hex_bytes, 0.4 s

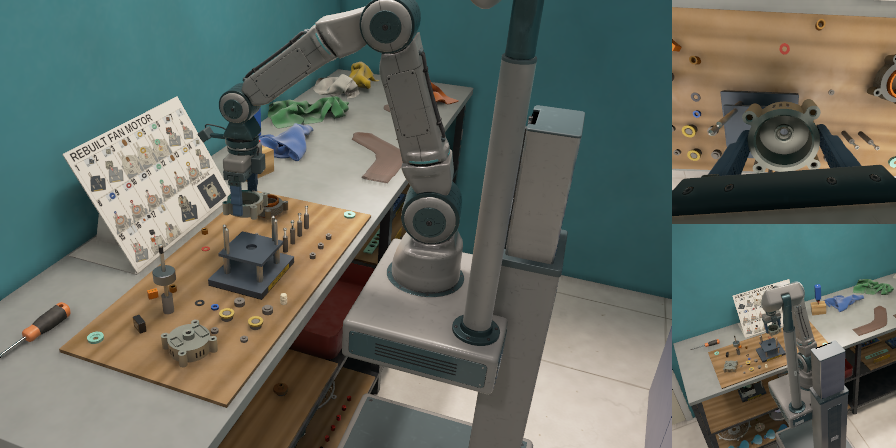R -184 668 1281, 0 100 0, 25 0 97, 77. Base. Camera 827, 1 49 87, 100 -2 0

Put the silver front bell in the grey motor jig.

69B5F27AD7F97ED95D61C800800800
